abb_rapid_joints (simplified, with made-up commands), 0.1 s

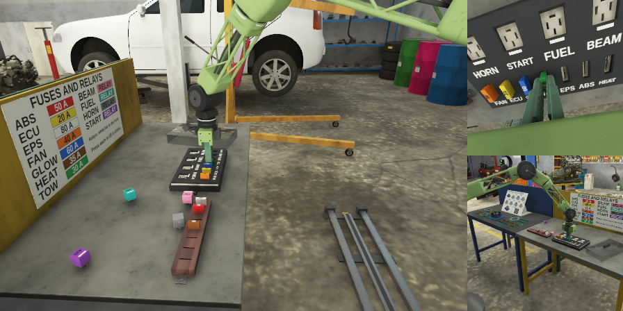R joints 14 68 74 0 38 -38, 1005 -241 38, 0 0 -100, 39 -92 0, 8. Torso joints 816. Base. Camera 484 572 510, 42 -81 -42, -89 -45 -2
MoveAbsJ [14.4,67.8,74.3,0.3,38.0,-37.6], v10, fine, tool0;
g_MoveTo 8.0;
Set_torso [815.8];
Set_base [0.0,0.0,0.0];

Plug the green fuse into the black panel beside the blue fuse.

MoveAbsJ [14.3,68.7,73.9,0.4,37.6,-37.6], v50, fine, tool0;
g_MoveTo 0.0;
Set_base [0.0,-0.1,0.0];
